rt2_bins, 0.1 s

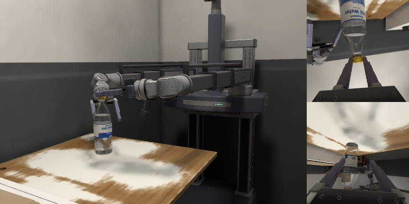R 789 -184 918, 54 61 -57, -74 67 1, 80. L 870 -137 1029, 18 -98 -10, 98 18 0, 31. Camera 1571 468 1129, -86 -49 -14, -49 87 -2

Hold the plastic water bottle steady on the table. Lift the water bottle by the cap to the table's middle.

0 128 128 128 128 128 128 0 130 126 128 128 128 128 175
